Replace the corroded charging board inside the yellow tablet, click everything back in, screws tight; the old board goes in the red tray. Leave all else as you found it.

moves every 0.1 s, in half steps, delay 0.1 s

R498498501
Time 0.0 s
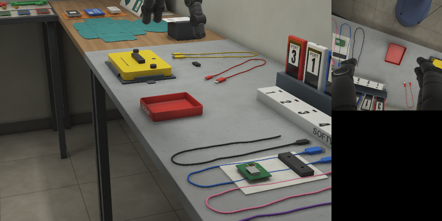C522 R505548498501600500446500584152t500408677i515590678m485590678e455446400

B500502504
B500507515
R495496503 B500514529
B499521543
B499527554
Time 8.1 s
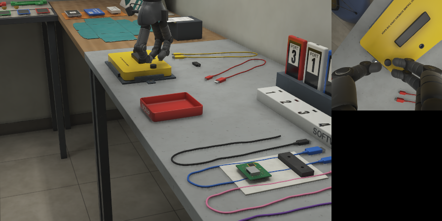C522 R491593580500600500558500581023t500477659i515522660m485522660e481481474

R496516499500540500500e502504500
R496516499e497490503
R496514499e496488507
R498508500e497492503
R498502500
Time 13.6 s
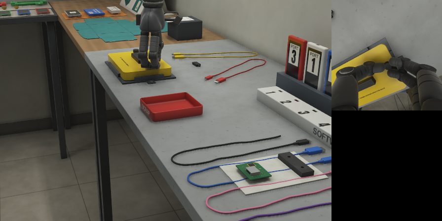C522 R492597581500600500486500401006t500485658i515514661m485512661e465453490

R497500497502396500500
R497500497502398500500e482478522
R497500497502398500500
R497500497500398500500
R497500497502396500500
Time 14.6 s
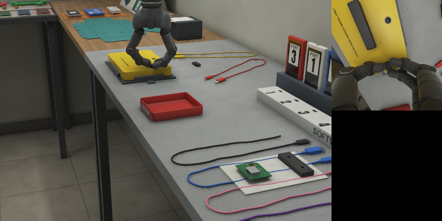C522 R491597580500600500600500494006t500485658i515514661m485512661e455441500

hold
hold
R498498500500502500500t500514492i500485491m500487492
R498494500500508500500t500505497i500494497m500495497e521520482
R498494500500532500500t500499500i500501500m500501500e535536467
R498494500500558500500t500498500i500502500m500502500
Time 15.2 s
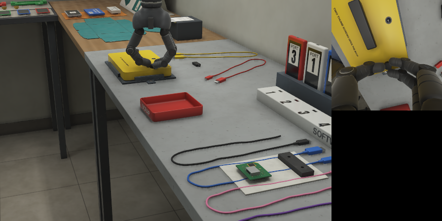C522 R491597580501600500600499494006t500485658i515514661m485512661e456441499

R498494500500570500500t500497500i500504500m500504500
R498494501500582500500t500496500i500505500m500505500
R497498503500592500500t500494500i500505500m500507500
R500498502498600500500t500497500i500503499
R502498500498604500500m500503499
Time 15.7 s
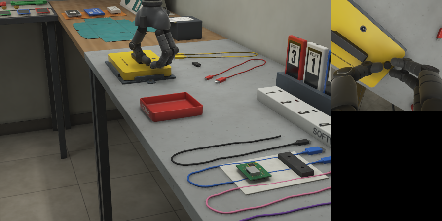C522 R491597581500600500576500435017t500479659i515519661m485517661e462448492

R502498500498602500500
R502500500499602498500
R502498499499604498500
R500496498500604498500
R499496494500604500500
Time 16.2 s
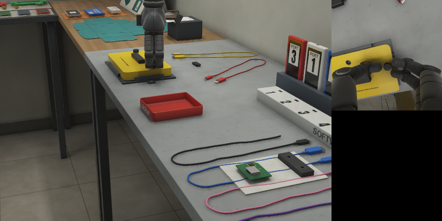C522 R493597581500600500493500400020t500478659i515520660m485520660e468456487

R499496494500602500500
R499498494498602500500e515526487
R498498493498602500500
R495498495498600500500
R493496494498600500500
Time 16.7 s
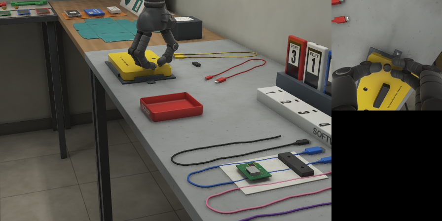C522 R493597579500600500415500447020t500478659i515520660m485520660e471463482

R493496496498600500500
R492496498499598498500
R490498500499598498500
R490498500500598500500e512522495
R492498500500594500500e502504500
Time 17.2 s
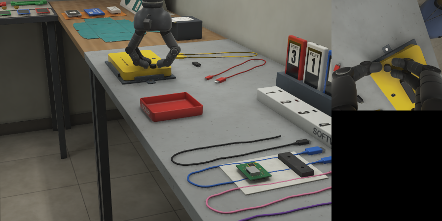C522 R492597579500600500406500534020t500478659i515520660m485520660e475470478

R493498502500592500500e504506501
R493496504500592500500
R493498502500596500500
R495498503498600500500
R495498505498600500500
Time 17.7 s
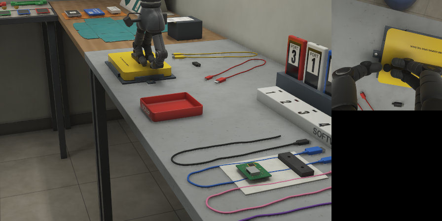C522 R490597579500600500464500593020t500478659i515520660m485520660e477472477

R496496507500598498500
R498498508500598498500i500503501
R499498506498598500500
R497498503498580500500
R498498501500544500500
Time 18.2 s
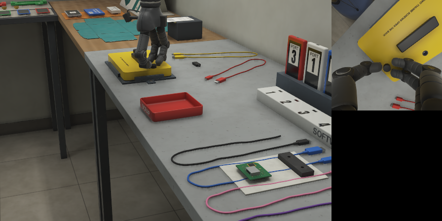C522 R490597581500600500550500587020t500478659i515520660m485520660e480478477

hold
hold
Rt500504500i500497500m500497500
R498498500t500506500i500495500m500495500
hold
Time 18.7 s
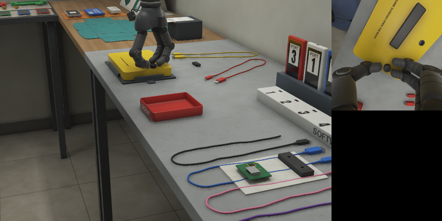C522 R490597581500600500566500575019t500479659i515520660m485520660e480479477

R496498499500498500500t500504500i500495500m500500501
R496498499t500498500i500495500m500501500
R496498499500498500500i500495500
R498498500500498500500i500495500
R498498500500494500500i500495500
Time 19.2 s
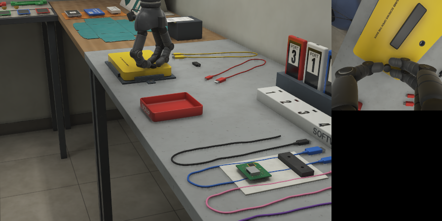C522 R490597581500600500565500576012t500482659i515513660m485518660e480479477

R496498499500484500500t500501500i500498500
R497496497500468500500t500506497i500498498m500496498
R497496495500440500500t500512494i500494496m500491496e494488499
R496496493502414500500t500514492i500491494m500488494
R498496493502400500500
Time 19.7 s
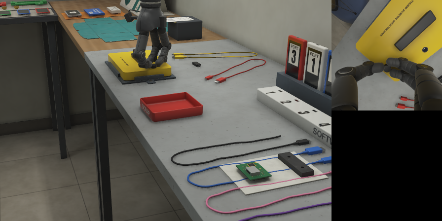C522 R490598581500600500545500590007t500483658i515507658m485518660e480477478

R498498493500400500500t500513493i500495498m500485494
R499498496500400500500m500485493
R499498496500400500500t500513492i500498500m500484493
R499498496500400500500t500514492i500498500e490480508
R501498496500398500500
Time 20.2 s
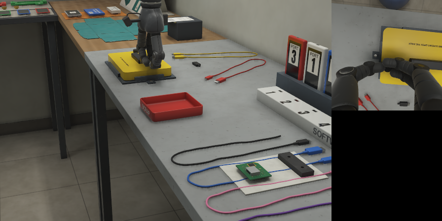C522 R491597579500600500458500591002t500485658i515500655m485519661e477473477

R501500496500398500500i500497499m500483492
R500500498500400500500
R500500498500400500500e488478514
R500500498500400500500
R500500500500398500500
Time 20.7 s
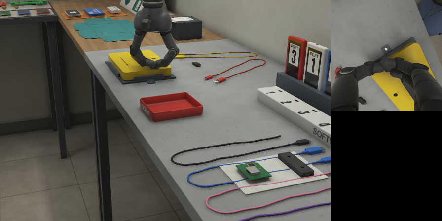C522 R492597579500600500403500523001t500485659i515499655m485519661e473466480

R502500500500400500500
R502500500502400500500
R500500500502398500500e489476520
R500500502500400500500
R500500502500400500500
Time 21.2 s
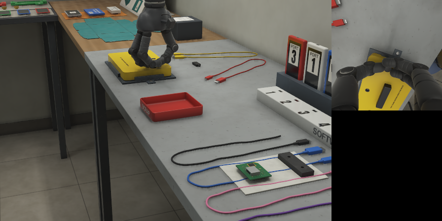C522 R493597580500600501423500437001t500485659i515499655m485519661e469460484

R500500502500400500500
R498500501500398500500
R498500501502396499500
R498500501502396500500
R496500501502396500500
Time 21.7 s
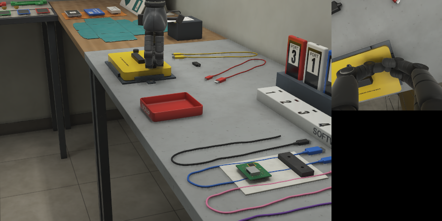C522 R493597581500600500494500400001t500485659i515499655m485519661e465452490

R496500501500394500500e482476531
R496500501500396500500
R494500501502396500500
R494500499502396500500
R494500499502396500500e481478526
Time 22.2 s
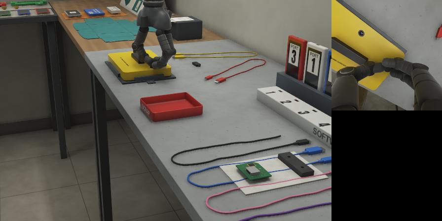C522 R492597582500600500583500445001t500485659i515499655m485519661e460445497

R496500499500422500500
R498500500500462500500m500482491
hold
hold
Rt500513492m500483491
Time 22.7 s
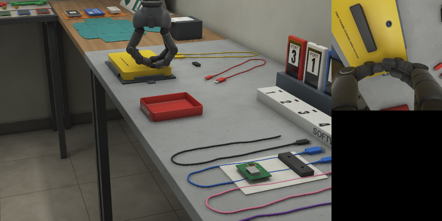C522 R491597582500600500600500496001t500485659i515499655m485519661e456441501

R500498500500504500500t500507496i500499499m500492496e514514491
R500496500500510500500t500499500i500501500m500500501e525526475
R502496499500532500500t500498500i500502500m500502500e535538465
R502496499500558500500t500497500i500503500m500503500
R502496500500572498500t500496499i500504500m500505499
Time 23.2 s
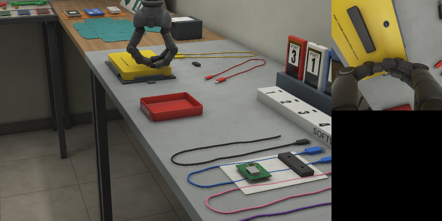C522 R492597582500600500600500491002t500484659i515499655m485519662e459445497

R502496500500580498500t500493500i500514502m500507499
R500496498498592500500t500495499i500517503m500503499
R503498497498600500500t500498500i500515504m500498500
R503498495498602500500t500501500m500496500
R501500494500602498500i500504502
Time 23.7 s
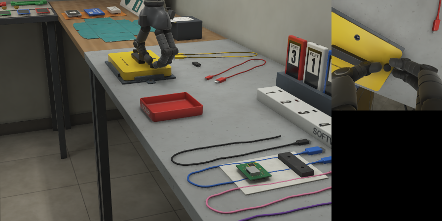C522 R493596582500600500561500421020t500477658i515516658m485524661e465451491

R499500494499604498500i500502501
R499496494498602500500
R498496493498604500500
R496496493500602500500
R495498495500602500500
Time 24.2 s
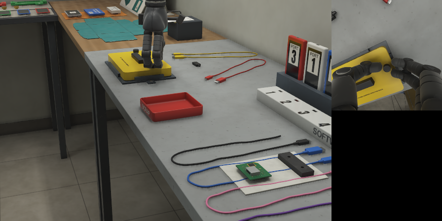C522 R494597580500600500474500404020t500478659i515520660m485521661e470459485

R495498495498600500500e515526487
R495498495498600500500
R493496496499598498500
R493496496498600500500
R492496498498598500500
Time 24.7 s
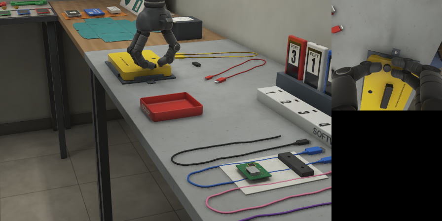C522 R493597579500600500408500462020t500478659i515520660m485521660e473466480

R492498498498596500500
R492498500500592500500e509514496
R492498500500592500500e502502500
R492496500498594500500
R491498502498598500500
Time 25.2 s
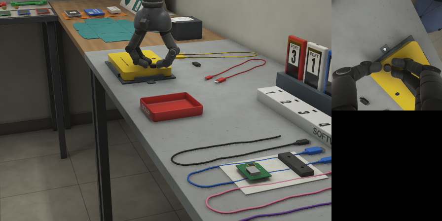C522 R492597579500600500411500545020t500478659i515520660m485521660e475470478

R493498502500598498500
R493498502500600498500
R493496504500600500500
R495498505498600500500
R497498505498598500500
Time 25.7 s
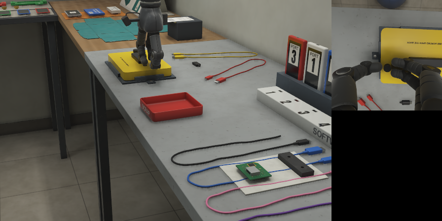C522 R490597579500600500471500596020t500478659i515520660m485521660e478475477

R499498506500598500500i500503501
R499498506500600500500
R499498504500584500500i500501500
R498498501498546500500
hold
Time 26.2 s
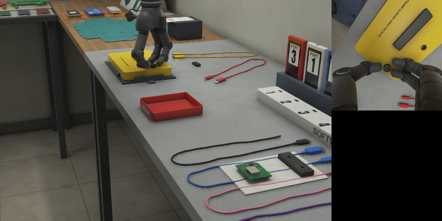C522 R490597581500600500561500579021t500478659i515521660m485521660e481480477

hold
hold
R498498500t500505500i500495500m500494500
hold
Rt500505500i500495500
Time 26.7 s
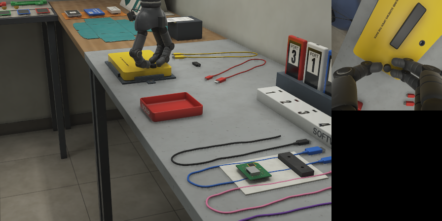C522 R490597581500600500566500575016t500480659i515519660m485518661e481480477

R496498499t500503500i500495500m500500499
Rt500498500i500495500
R496498499500498500500i500495500
R498498500500496500500i500495500
R498498500500494500500i500495500
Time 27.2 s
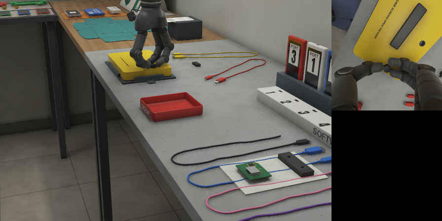C522 R490597581500600500565500576012t500481659i515511660m485518660e481480477

R497496497500484498500t500504498i500499499m500498499
R497496497502468499500t500509495i500496497m500494497
R495496495502440500500t500513493i500493495m500489495e493490494
R495496495500414500500
R497496495500402500500t500512493i500495497m500488494
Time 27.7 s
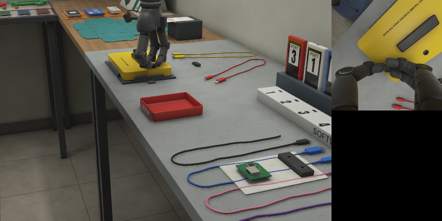C522 R490597580500600500537500593005t500484658i515504656m485518660e480479477

R497498495500400500500t500511493
R499498494500400500500t500513493i500497499m500485493
R499498496500400500500
R499498496500398502500t500513493i500497500m500484493
R501498496500398502500
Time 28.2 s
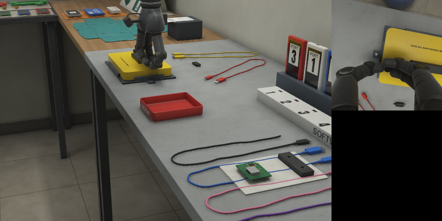C522 R491597579500600500458500591002t500485658i515500655m485519661e477473477

R501498496500398500500
R500498498502400500500t500514492i500498499m500482492
R500500498502400500500e489480510
R500500498500400500500
R500500500500400500500
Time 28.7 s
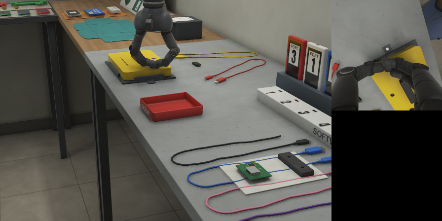C522 R492597579499600501402499522001t500485658i515499655m485519661e474468479

R502500500500400500500
R502500500502400500500
R500500500500400498500
R500500500500400498500
R500500502500400500500
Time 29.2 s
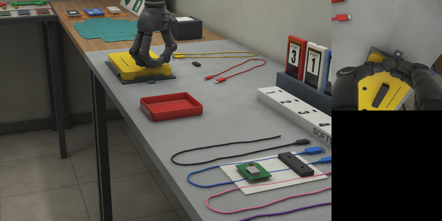C522 R493597580500600500429500430001t500485659i515499655m485519662e471461483

R500500502500400500500e488478524
R498500501502398500500
R498500501502396500500
R498500501502398500500e486476525
R496500501500394500500
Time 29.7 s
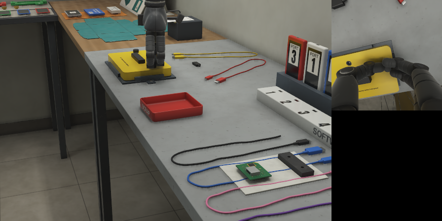C522 R493597581499600500512500401001t500485659i515499655m485519662e466454489

R496500501500394500500
R496500501502396500500
R496500501502396500500
R494500499502396500500
R494500499502394500500
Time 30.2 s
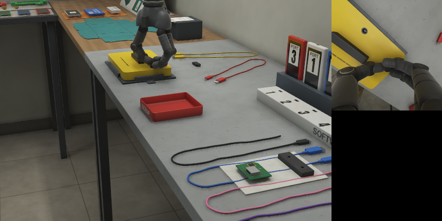C522 R492597582500600500588500452001t500485659i515499655m485518662e461446496

R496500499502420500500
R498500500500462500500
hold
hold
R500498500502504500500t500510494m500487493
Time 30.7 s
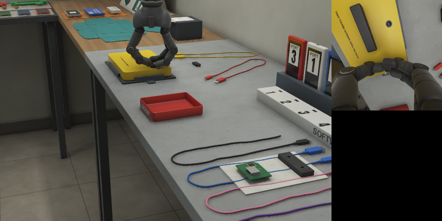C522 R491597582500600500600500496001t500485659i515499655m485518662e458443499

R500496500502510500500t500503499i500499500m500496499e522524478
R500496498500532500500t500499500i500501500m500501500e535540467
R502496499500558500500t500498500i500503500m500503500
R502496499500572500500t500496500i500504500m500504500
R502496500498582500500t500496500i500506501m500505500
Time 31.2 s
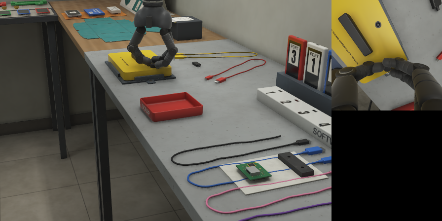C522 R492597582500600500595500468005t500483659i515500655m485520662e462448494

R502498499498592500500t500493500i500516503m500504499
R503498497499600498500t500496499i500516503m500500498
R503496495499602498500t500499499i500513503m500498499
R501498496500604500500
R501498496500602500500m500498500
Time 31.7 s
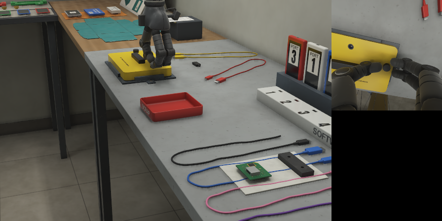C522 R493596581500600500546500411020t500477658i515517659m485523660e467454489

R499498494498602500500i500502501
R498496493499602498500
R496498493499604498500
R496498493498602500500
R495498495498600500500
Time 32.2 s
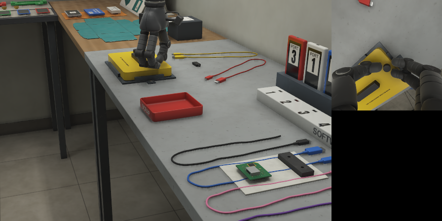C522 R493597580500600500448500414020t500478658i515520660m485521660e471462482

R493496496500600500500
R493498496500600500500
R493498496498598500500
R492498498498598500500e512520495
R492496498498596500500e502502500
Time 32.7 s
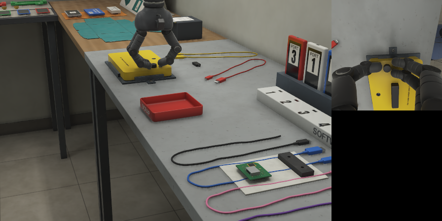C522 R492597579500600500401500487020t500478658i515520660m485521660e475470478

R492496498500594500500e502504499
R490496500498594500500
R492498500498594500500
R493498502500596500500
R493496502500598498500
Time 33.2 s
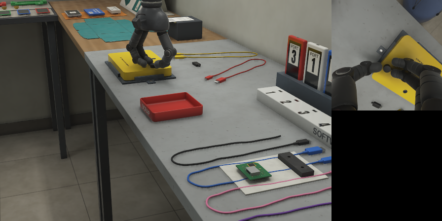C522 R491597579500600500426500567020t500478658i515520660m485521660e476472478

R493496504500600498500
R493498504498600500500
R495498505500596500500
R497498505500598500500
R497500505498598500500
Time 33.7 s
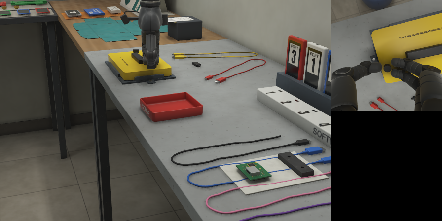C522 R490597580500600500497500600020t500478658i515519659m485521660e479477476

R499498506498600500500
R499496504498584500500
R498496501500548500500
hold
hold
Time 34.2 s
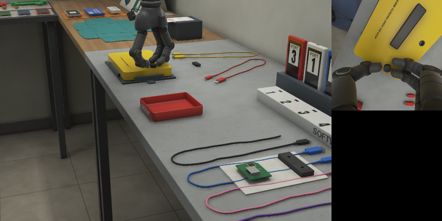C522 R490597581500600500565500576020t500478658i515520660m485521660e482481477

hold
R498498500t500505500i500495500m500495500e495492503
R498500500e490480506
Ri500495500m500495500e490478508
Rt500503500i500495500m500501500e491480504
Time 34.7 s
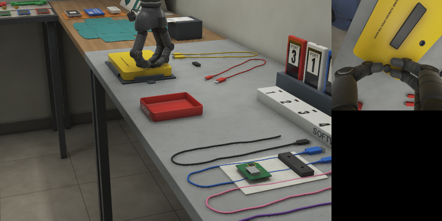C522 R490597581500600500566500575014t500481658i515517660m485518660e480479478

Rt500498500i500495500m500501499
R496496499500498500500i500495500
R498498500500496500500i500495500
R498496500500494498500i500495500
R496496499502484499500t500506498i500497498m500496498
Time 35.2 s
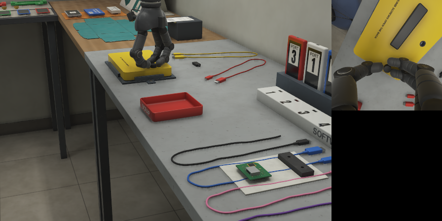C522 R490597581500600500564501576012t500480658i515510660m485519660e479475479

R497496497502468500500t500512494i500494495m500491496
R497498495500440500500t500515492i500492494m500488494
R498498493500414500500
R498498493500400500500t500513493i500495498m500487494
R499498494500398500500t500513493m500485494e488478505
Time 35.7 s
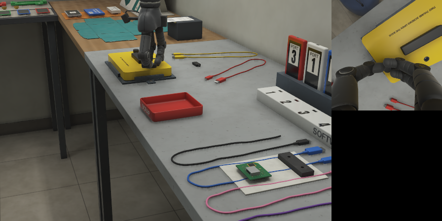C522 R490597580500600500520500598003t500485658i515501654m485519660e477473478

R499498496500400500500i500498500
R501498496500406500500i500498500m500484493e500502500
R501500496500408500500
R501500496500408500500
R501500496500404500500t500514492i500497499m500483492
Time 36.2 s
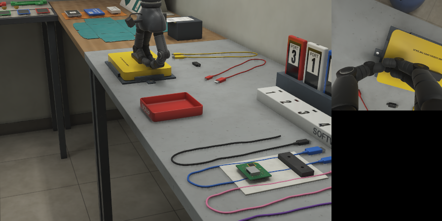C522 R491597579500600500445500583002t500485658i515499655m485519661e475470478

R502500499500400500500
R502500499500400500500
R502500499500398500500
R500500500500400500500e489476518
R500500500500400500500
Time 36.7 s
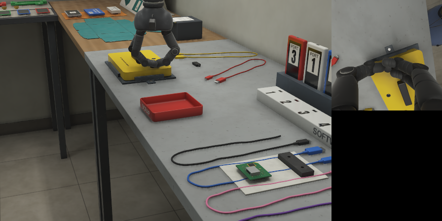C522 R493597579500600500400500500001t500485658i515499655m485519661e472465480

R500500502500400500500
R500500502500400500500
R500500502500398500500
R500500502500398500500e488478524
R498500501500400500500
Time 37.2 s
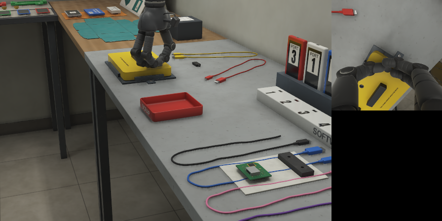C522 R494597580500600500439500421001t500485658i515499655m485519661e469458485

R498500501502400500500
R497500503502396500500e488478526
R496500501500394500500
R496500501500394500500
R494500501500396500500
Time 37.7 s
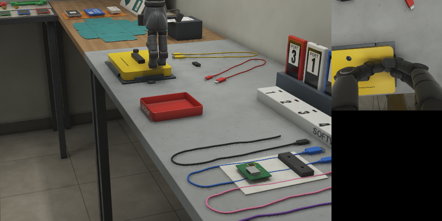C522 R493597581500600500517500402001t500485659i515498655m485519661e464450492

R494498501502396500500
R494498499502394500500
R492496498502394500500e479476528
R492496498500396500500
R492496498500410500500
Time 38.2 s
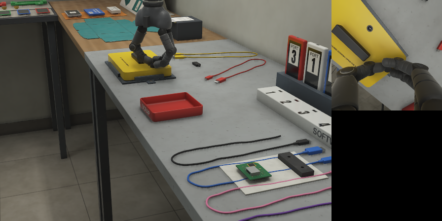C522 R492597582500600500594500465001t500485659i515498656m485519661e458443498

R497496497500450500500
Rt500515491i500497498m500482491
R499496498500498500500
hold
hold
